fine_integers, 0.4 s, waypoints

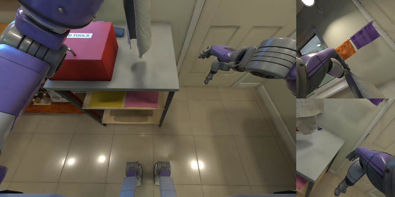R 466 -228 973, 17 11 -98, 98 2 17, 96, tips 15 -12 123, 21 106 124, 4 106 125, -13 107 121. L 564 48 1277, 71 7 -70, -70 -7 -71, 0, tips 14 -43 124, 22 -52 126, 2 -48 125, -13 -47 122. Base. Head 0 62. Camera 142 0 1317, 47 0 -88, 0 -100 0
46555,-22832,97311,21479,22043,3061,9600,1511,-1206,12289,2150,10611,12383,449,10612,12496,-1254,10694,12144,56363,4813,127704,-18286,16563,-6861,0,1438,-4324,12424,2231,-5175,12612,213,-4752,12514,-1282,-4720,12196,0,0,0,8,10815

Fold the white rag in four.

46541,-22808,97272,21484,22048,3059,9600,1561,-1216,12323,2142,10593,12389,443,10593,12499,-1244,10747,12125,56579,4880,128197,-18272,16561,-6877,0,1867,-7415,10784,1859,-3076,11616,475,-3848,11989,-1283,-4720,12198,0,0,0,10,10813
